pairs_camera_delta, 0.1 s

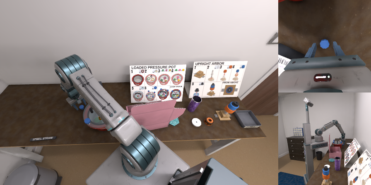R -446 102 925, -2 64 76, -67 56 -49, 57. Base. Head -47 50. Camera 821, 1 -64 -77

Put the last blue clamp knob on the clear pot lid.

position x=+0 y=+8 z=+10 rotation rx=+0.1 ry=-0.1 rz=+0.1 | base forward=+0 left=+0 turn_left=+0.0
